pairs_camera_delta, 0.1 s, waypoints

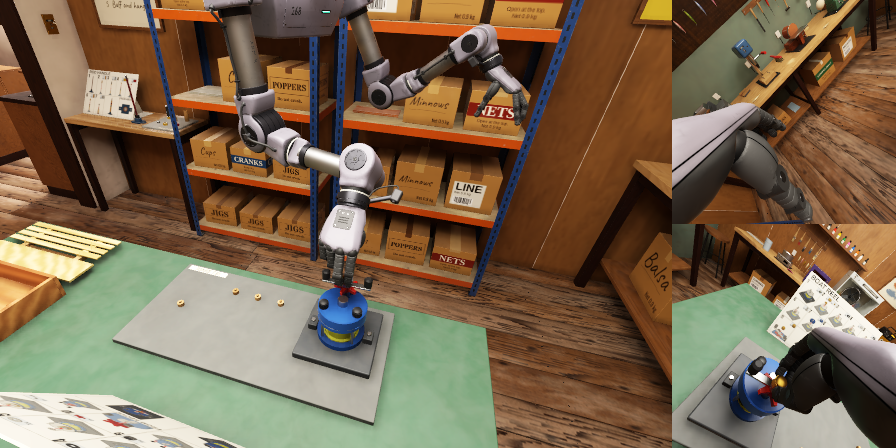R 23 104 663, -6 88 47, -29 44 -85, 12, tips 14 33 124, 22 61 125, 5 59 124, -12 41 57, -27 38 53. L 485 -321 1002, -4 84 55, -83 -33 45, 96, tips 15 12 123, 26 -105 124, 5 -106 125, -16 -106 122, -40 -102 103. Base. Camera 612, 4 -84 -55

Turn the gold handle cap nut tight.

R: position x=+0 y=+0 z=-1 rotation rx=-0.4 ry=+12.2 rz=+8.3 grip=-12 thumb thumb_x=+3 thumb_y=+16 thumb_z=-5 index index_x=-1 index_y=-7 index_z=-2 middle middle_x=+0 middle_y=-6 middle_z=-2 ring ring_x=+0 ring_y=+0 ring_z=-1 little little_x=+0 little_y=+0 little_z=-1 | L: position x=+0 y=+0 z=-1 rotation rx=-0.1 ry=+0.0 rz=+0.1 | base forward=+0 left=+0 turn_left=+0.0
